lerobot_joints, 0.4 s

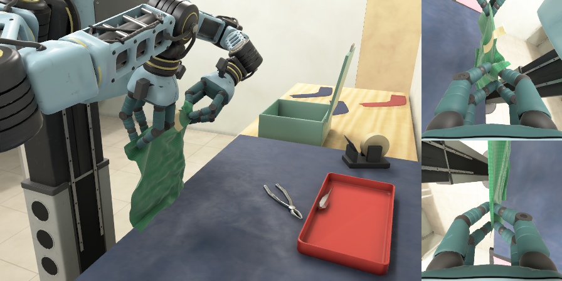R joints 70 52 -68 140 106 -102 89, 234 -134 244, -33 4 -94, 94 2 -33, 0, tips 21 -6 132, 19 6 131, -19 9 133, -19 -3 131. L joints 32 76 -54 142 118 -53 50, 232 65 226, -29 -80 -53, -91 7 40, 0, tips 17 5 131, 19 -7 133, -19 2 128, -19 9 134. Torso joints 811. Base. Camera 623 -688 485, -39 85 -35, 91 42 1
{"right_j1.pos": 69.7, "right_j2.pos": 52.1, "right_j3.pos": -67.6, "right_j4.pos": 140.2, "right_j5.pos": 106.5, "right_j6.pos": -101.9, "right_j7.pos": 88.9, "right_grip.pos": 0, "right_thumb_x.pos": 21.1, "right_thumb_y.pos": -5.7, "right_thumb_z.pos": 132.2, "right_index_x.pos": 18.6, "right_index_y.pos": 6.3, "right_index_z.pos": 131.3, "right_middle_x.pos": -18.6, "right_middle_y.pos": 8.7, "right_middle_z.pos": 132.6, "right_ring_x.pos": -18.6, "right_ring_y.pos": -3.1, "right_ring_z.pos": 130.9, "left_j1.pos": 31.9, "left_j2.pos": 76.2, "left_j3.pos": -54.4, "left_j4.pos": 141.9, "left_j5.pos": 117.8, "left_j6.pos": -52.7, "left_j7.pos": 50.4, "left_grip.pos": 0, "left_thumb_x.pos": 16.8, "left_thumb_y.pos": 5.1, "left_thumb_z.pos": 130.6, "left_index_x.pos": 18.6, "left_index_y.pos": -7.0, "left_index_z.pos": 133.3, "left_middle_x.pos": -18.6, "left_middle_y.pos": 1.8, "left_middle_z.pos": 128.3, "left_ring_x.pos": -18.6, "left_ring_y.pos": 8.8, "left_ring_z.pos": 133.9, "t1.pos": 811.1, "forward.pos": 0.0, "left.pos": 0.0, "turn_left.pos": 0.0}

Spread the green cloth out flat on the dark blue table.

{"right_j1.pos": 64.2, "right_j2.pos": 51.5, "right_j3.pos": -72.8, "right_j4.pos": 133.0, "right_j5.pos": 98.9, "right_j6.pos": -99.8, "right_j7.pos": 81.1, "right_grip.pos": 1, "right_thumb_x.pos": 18.8, "right_thumb_y.pos": 29.9, "right_thumb_z.pos": 105.6, "right_index_x.pos": 18.6, "right_index_y.pos": -38.5, "right_index_z.pos": 90.9, "right_middle_x.pos": -18.6, "right_middle_y.pos": -38.0, "right_middle_z.pos": 89.0, "right_ring_x.pos": -18.6, "right_ring_y.pos": 39.5, "right_ring_z.pos": 90.2, "left_j1.pos": 27.4, "left_j2.pos": 72.1, "left_j3.pos": -58.8, "left_j4.pos": 135.2, "left_j5.pos": 115.6, "left_j6.pos": -53.3, "left_j7.pos": 46.1, "left_grip.pos": 0, "left_thumb_x.pos": 18.7, "left_thumb_y.pos": -26.5, "left_thumb_z.pos": 107.8, "left_index_x.pos": 18.6, "left_index_y.pos": 40.8, "left_index_z.pos": 87.4, "left_middle_x.pos": -18.6, "left_middle_y.pos": 38.3, "left_middle_z.pos": 92.5, "left_ring_x.pos": -18.6, "left_ring_y.pos": -40.1, "left_ring_z.pos": 86.9, "t1.pos": 811.2, "forward.pos": -0.1, "left.pos": 0.1, "turn_left.pos": 0.0}
